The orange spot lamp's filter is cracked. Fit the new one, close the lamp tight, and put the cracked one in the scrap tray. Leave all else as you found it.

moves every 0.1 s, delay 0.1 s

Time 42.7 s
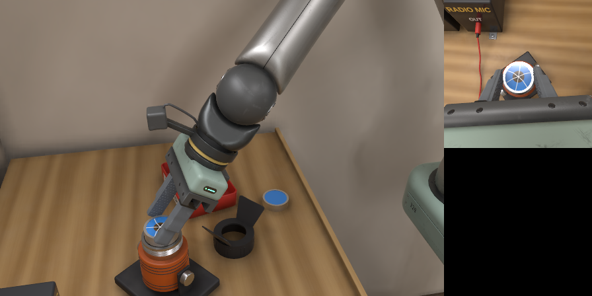C534 R474615372445582484472500596048e565513422

R503481520500503500500
R506484537500506500500
R509492551500508499500e523491515
R509502557500510499500e520493514
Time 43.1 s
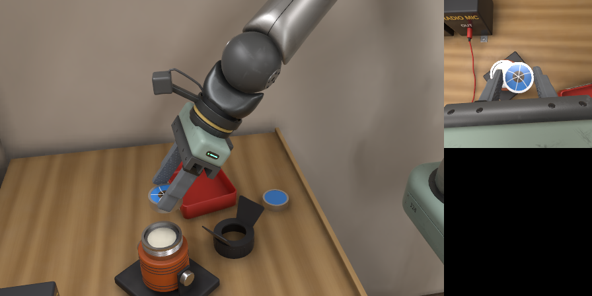C534 R475608384444582488478500598048e573510426

R509509560500512500500e517494508
R510513559501513500500
R509518558501512500500
R508521553500511500500
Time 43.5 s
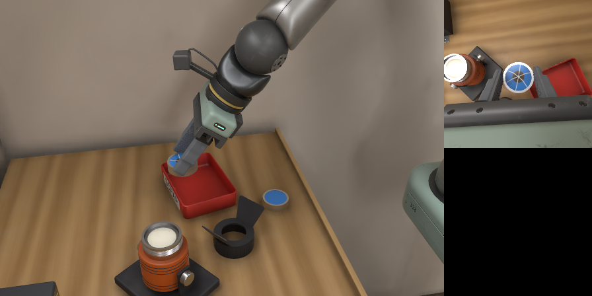C534 R480612410444583498496500600048e580507430

R507519538500509500500
R505516524500506500500
R502515518501504500500e492502493
R502515518501504501500e491503494
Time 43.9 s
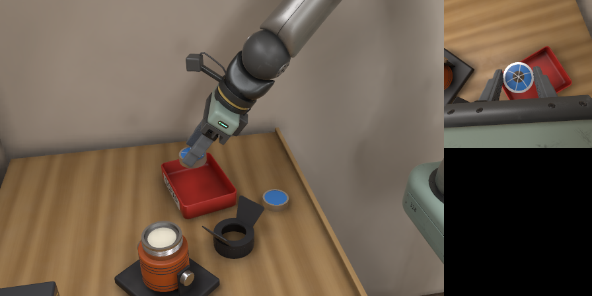C534 R483621425444582504508500600048e579507429

R503516516500504500500
R503519512500504500500
R501521510
R500516506500502501500
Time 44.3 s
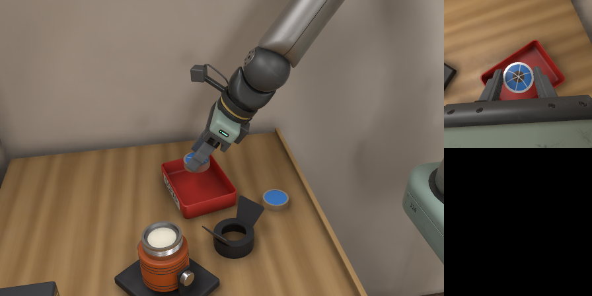C534 R484629432444582508513499599048e575509430

hold
hold
hold
hold
